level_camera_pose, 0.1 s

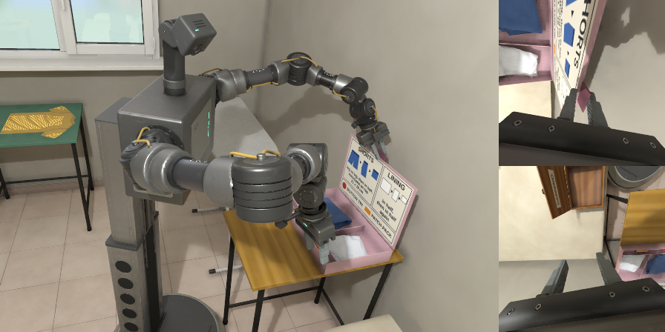R 242 680 689, 26 97 -2, -42 13 90, 53. L 586 673 1241, 54 83 -15, 83 -49 27, 20. Base. Camera 1049, 5 53 85, 100 -9 0
R560670422526597498458513590053 L646668560554583485583451527020 B500500500

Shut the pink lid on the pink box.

L638669558552584484584453526017
